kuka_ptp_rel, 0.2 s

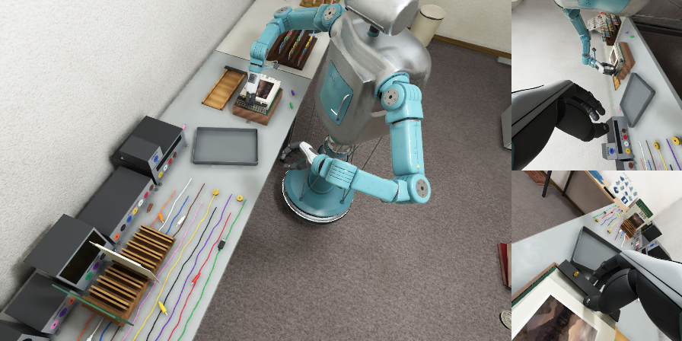R joints 44 60 -54 119 63 -56 0, 420 -204 112, -2 -3 -100, 62 78 -4, 21, tips 15 28 124, 24 64 125, 7 64 126. L joints 25 62 -1 109 114 -71 -93, 464 290 303, 61 -32 -73, 25 95 -21, 14, tips 15 -32 124, 24 -62 125, 6 -62 126. Torso joints 326. Base. Camera 779 797 1110, -21 -51 -83, -95 30 5

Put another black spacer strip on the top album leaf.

R: GRIP(26.5)
R: SET_thumb({thumb_x -0.1, thumb_y -2.1, thumb_z -0.1})
R: SET_index({index_x 0.0, index_y 1.5, index_z -0.1})
R: SET_middle({middle_x 0.0, middle_y 1.6, middle_z -0.1})
